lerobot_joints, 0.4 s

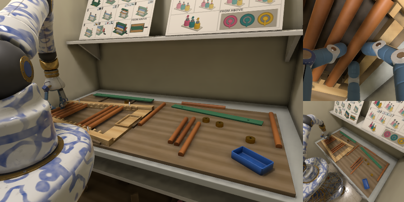R joints -35 56 17 73 -18 53 -34, 467 404 838, 0 0 -100, 0 100 0, 25, tips 0 -19 146, 18 11 146, -18 11 146. Torso joints 539. Base. Camera -128 -398 1147, 84 43 -32, 44 -90 -5
{"j1.pos": -34.9, "j2.pos": 56.4, "j3.pos": 17.1, "j4.pos": 73.1, "j5.pos": -17.8, "j6.pos": 53.1, "j7.pos": -34.4, "grip.pos": 18, "thumb_x.pos": 0.0, "thumb_y.pos": -19.2, "thumb_z.pos": 145.7, "index_x.pos": 18.1, "index_y.pos": 11.2, "index_z.pos": 145.9, "middle_x.pos": -18.1, "middle_y.pos": 11.0, "middle_z.pos": 145.9, "t1.pos": 538.6, "forward.pos": 0.0, "left.pos": 0.0, "turn_left.pos": 0.0}

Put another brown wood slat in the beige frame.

{"j1.pos": -34.7, "j2.pos": 55.7, "j3.pos": 17.2, "j4.pos": 73.5, "j5.pos": -17.7, "j6.pos": 53.5, "j7.pos": -34.5, "grip.pos": 24, "thumb_x.pos": 0.0, "thumb_y.pos": -27.8, "thumb_z.pos": 147.8, "index_x.pos": 20.0, "index_y.pos": 12.9, "index_z.pos": 146.5, "middle_x.pos": -19.9, "middle_y.pos": 13.1, "middle_z.pos": 146.0, "t1.pos": 538.6, "forward.pos": -0.1, "left.pos": -0.1, "turn_left.pos": 0.0}
